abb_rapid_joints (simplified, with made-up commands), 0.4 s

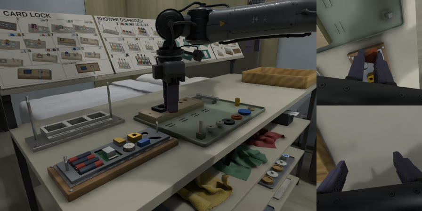R joints 76 60 -99 102 -71 -11 131, 428 -346 222, 0 0 -100, 0 100 0, 94. L joints -11 -1 15 104 32 -94 14, 335 380 103, 0 -1 -100, -87 49 -1, 23. Torso joints 615. Base. Camera -42 778 271, 70 -65 -29, -69 -73 -3
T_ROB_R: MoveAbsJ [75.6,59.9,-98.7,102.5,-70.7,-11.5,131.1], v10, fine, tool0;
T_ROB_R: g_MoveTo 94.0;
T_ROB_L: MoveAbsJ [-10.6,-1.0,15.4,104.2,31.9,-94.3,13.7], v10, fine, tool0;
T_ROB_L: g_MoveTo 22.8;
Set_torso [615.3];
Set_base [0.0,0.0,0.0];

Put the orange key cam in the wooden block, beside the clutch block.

T_ROB_R: MoveAbsJ [75.6,60.0,-98.7,102.5,-70.8,-11.5,131.1], v10, fine, tool0;
T_ROB_L: MoveAbsJ [-4.5,-0.9,24.7,96.0,39.9,-91.8,23.7], v200, fine, tool0;
T_ROB_L: g_MoveTo 14.3;
Set_base [-0.1,0.0,0.0];
